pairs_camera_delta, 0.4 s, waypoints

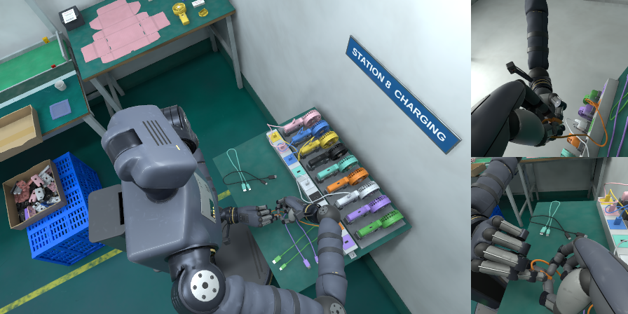R 162 222 1137, -49 60 63, -27 -79 55, 1, tips 17 34 108, 20 54 108, 7 45 63, -10 43 56, -22 42 51. L 146 220 1123, 92 -12 38, -39 -7 92, 0, tips 15 -40 124, 16 -57 126, 6 -44 69, -10 -40 60, -21 -40 55. Base. Camera 1224, -14 -45 -88

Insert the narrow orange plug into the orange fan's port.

R: position x=+0 y=+0 z=-1 rotation rx=+0.0 ry=+0.1 rz=-0.1 grip=+10 thumb thumb_x=+0 thumb_y=-8 thumb_z=+0 index index_x=-2 index_y=+9 index_z=+0 middle middle_x=+0 middle_y=+0 middle_z=+2 ring ring_x=+0 ring_y=-1 ring_z=+2 little little_x=+1 little_y=+0 little_z=+0 | L: position x=+0 y=+0 z=+1 rotation rx=+0.0 ry=-0.1 rz=+0.0 grip=+1 thumb thumb_x=+1 thumb_y=-8 thumb_z=-3 index index_x=+2 index_y=+12 index_z=-4 middle middle_x=+0 middle_y=+0 middle_z=-5 ring ring_x=+0 ring_y=-1 ring_z=-3 little little_x=+0 little_y=+0 little_z=-2
